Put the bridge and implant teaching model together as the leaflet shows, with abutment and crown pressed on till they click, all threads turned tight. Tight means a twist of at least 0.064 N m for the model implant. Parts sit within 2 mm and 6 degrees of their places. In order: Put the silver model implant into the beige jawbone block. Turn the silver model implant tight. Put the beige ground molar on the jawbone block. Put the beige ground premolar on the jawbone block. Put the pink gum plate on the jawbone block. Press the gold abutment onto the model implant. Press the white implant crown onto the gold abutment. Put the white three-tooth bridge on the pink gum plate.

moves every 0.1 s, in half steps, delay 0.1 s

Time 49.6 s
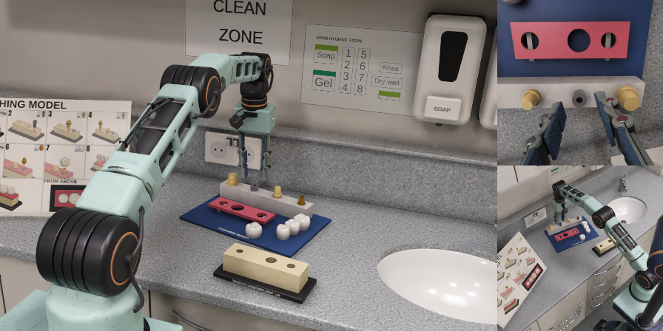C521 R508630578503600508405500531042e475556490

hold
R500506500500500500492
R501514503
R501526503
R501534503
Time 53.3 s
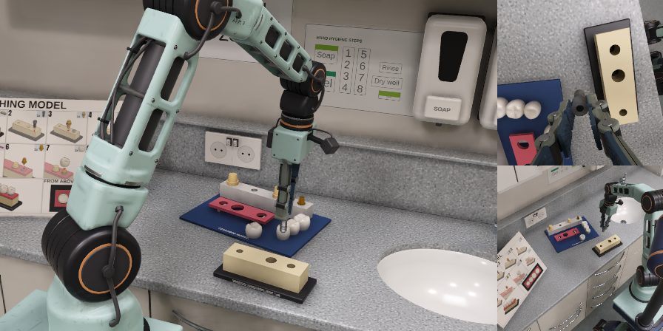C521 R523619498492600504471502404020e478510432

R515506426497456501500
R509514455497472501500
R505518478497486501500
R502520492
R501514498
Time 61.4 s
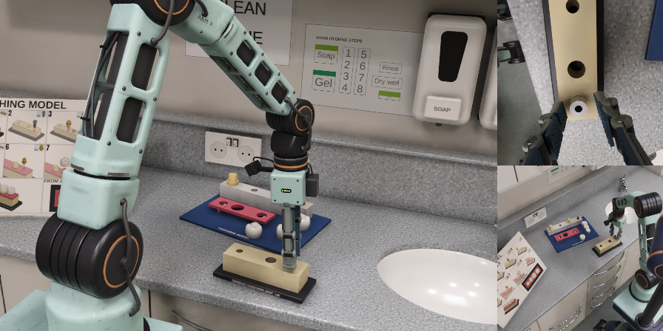C521 R525634484506600500507500600040e468509440

R500500500498396504500
R500500500498398504500
R500500500497398501500
R498500499497396501500
R500502500497396501500
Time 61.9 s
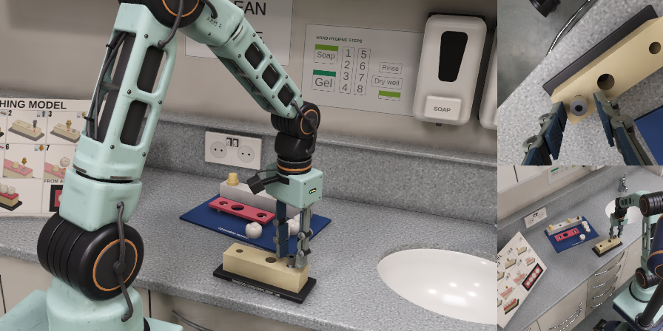C521 R525634484504600503427500569040e471509437

R500502500497398501500
R500500500497396501500
R501500498497396501500
R501502498497398501500
R498502499496398500500
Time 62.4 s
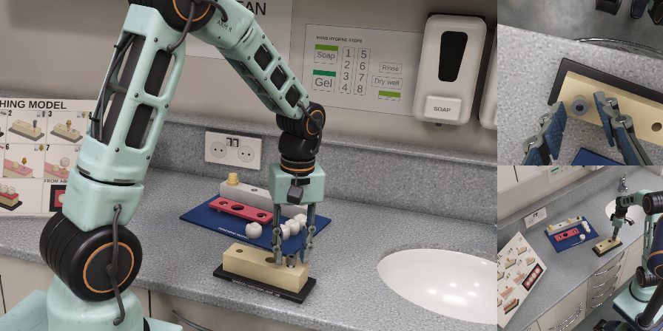C521 R525634484499600503405500467040e476510434

R500500500496398498500
R500500500498398499500
R500500500498396499500
R500500500498408499500
R500500500500430500500
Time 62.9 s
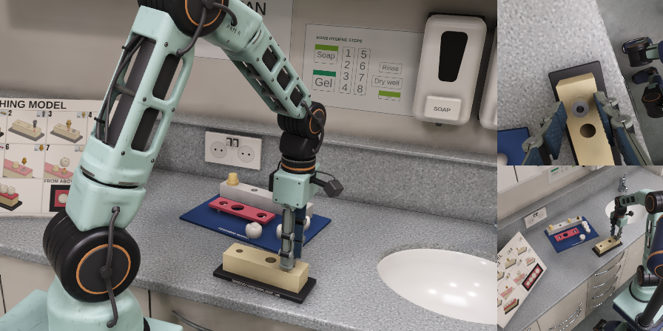C521 R525634484500600500473500404040e479510432

R500500500500456500500
R498502499501482498500
hold
hold
hold
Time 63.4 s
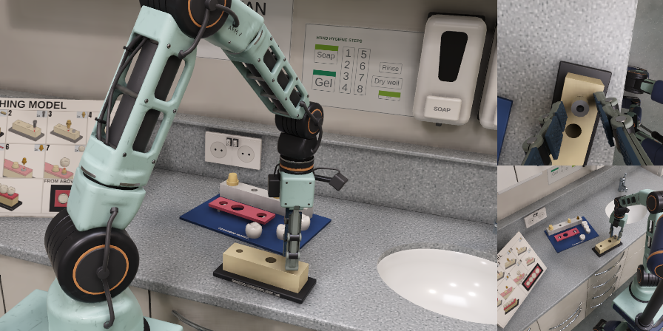C521 R525635484500600500501500400040e479510431

R502498501500500500460
hold
hold
hold
hold
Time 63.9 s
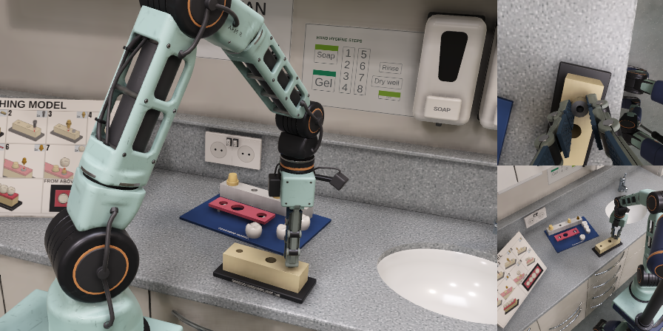C521 R525634484500600500501500400020e479510431

hold
R500500500500512500500
R500502500500532500500
R499502502500558500500
R499502502500584500500
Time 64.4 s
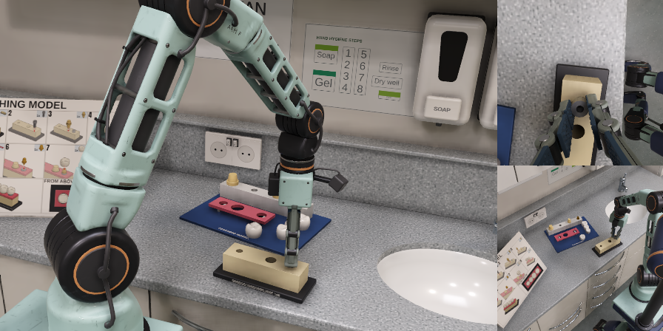C521 R525634484500600500484500401020e479510432

R499502502502598501500
R500502500502604501500
R500502500500604500500
R502502501501604498500
R502502501501604498500
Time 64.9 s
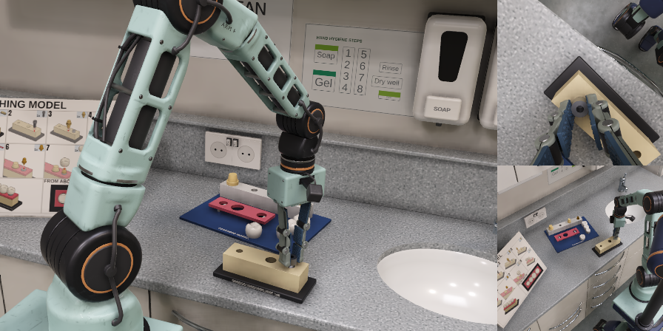C521 R525634484500600500407500464020e476510436

R502502501501604498500
R502502501503604499500
R502500501503602499500
R502500501501602498500
R502500501501604498500
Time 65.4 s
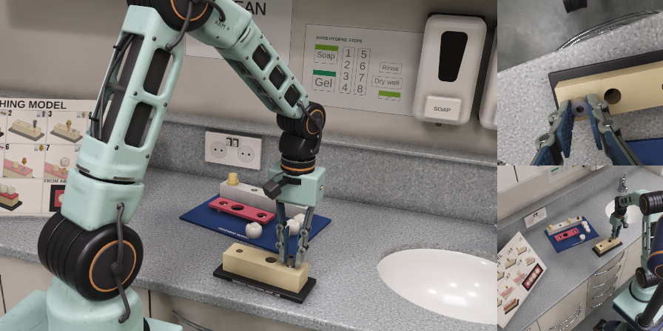C521 R525635484500600500418500557020e473510439

R502500501501604498500
R502500501501604498500
R502500501501602498500
R500500500501604498500
R501500498501604498500
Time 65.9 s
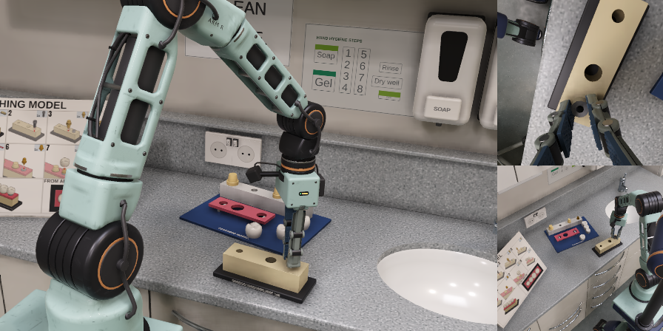C521 R525635484500600500502500600020e470511442

R501500498501604498500
R501500498501602498500e493500508
R501500498501604498500
R501500498501602498500
R501500498501604498500
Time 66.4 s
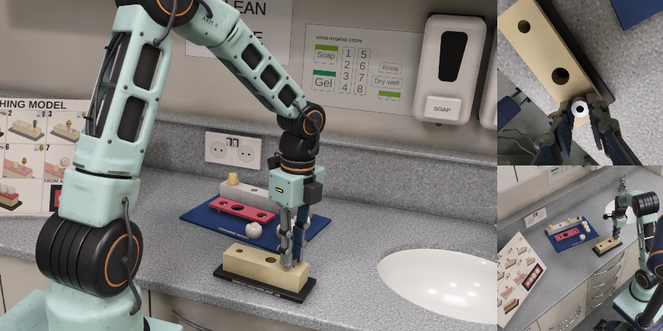C521 R525635484500600500584500554020e467511445

R501500498501592498500
R501500498501572498500
R501500498501546498500
hold
hold
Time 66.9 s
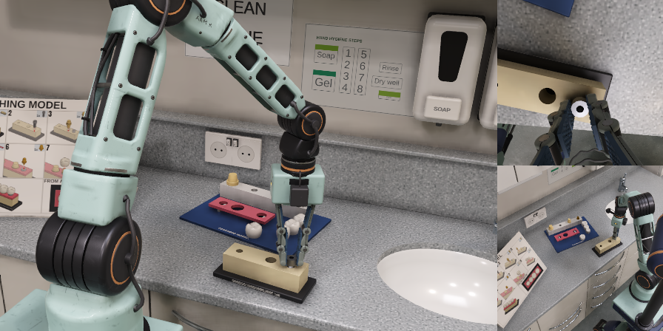C521 R525635484500600500600500501020e465512448

hold
R501500498500500500520
hold
R500500500
hold
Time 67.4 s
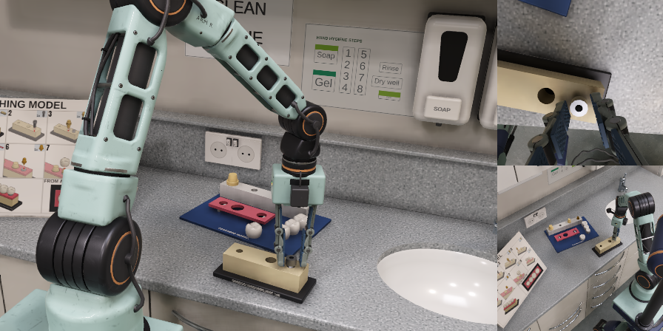C521 R525635484500600500600500500040e465512448

hold
hold
R500500500500488500500
R500500500500468500500
R500500500500442500500
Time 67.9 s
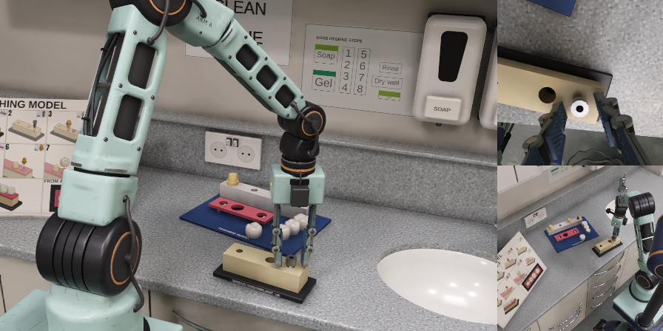C521 R525635484500600500599500511040e466511447

R500500500498416499500
R500500500498400499500
R500500500500396500500
R502500501499396502500
R502500501499398502500
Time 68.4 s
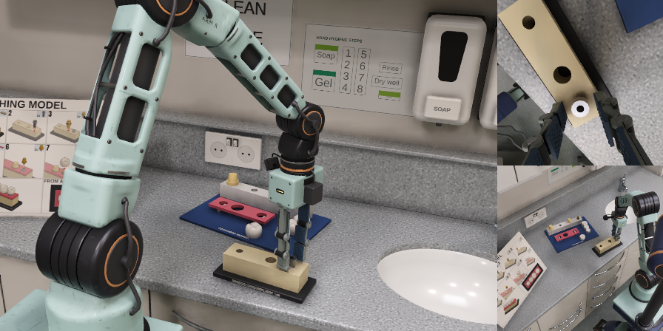C521 R525635484500600500553500585040e469511444

R499500502500396500500
R500500500500398500500
R500500500500396500500
R500500500497396501500
R500500500497398501500
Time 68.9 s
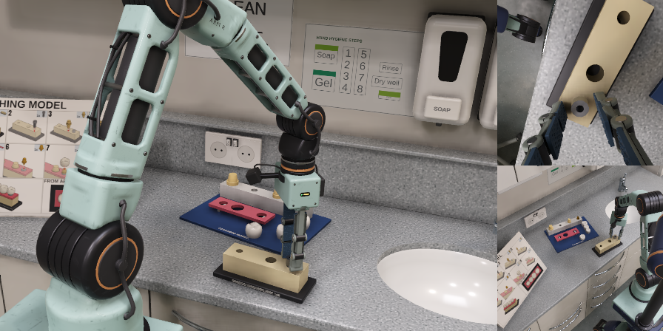C521 R525635484500600500458500591040e472510440

R499500502500398500500
R500500500500398500500
R500500500500398500500
R500500500499396502500
R498500499497396501500
